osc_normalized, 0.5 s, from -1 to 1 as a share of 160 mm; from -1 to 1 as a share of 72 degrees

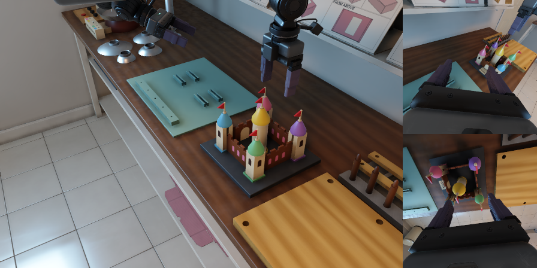R 378 -43 270, -3 -1 -100, 37 -93 0, 80. L 193 292 279, 83 -39 -40, -43 -90 0, 80. Base. Camera 67 -816 748, 11 78 -61, 98 -17 -4

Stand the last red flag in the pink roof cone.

[-0.123, -0.547, 0.184, 0.000, 0.000, 0.000, -0.71, 0.000, 0.000, 0.000, 0.000, 0.000, 0.000, -0.70, 0.000, 0.000, 0.000]
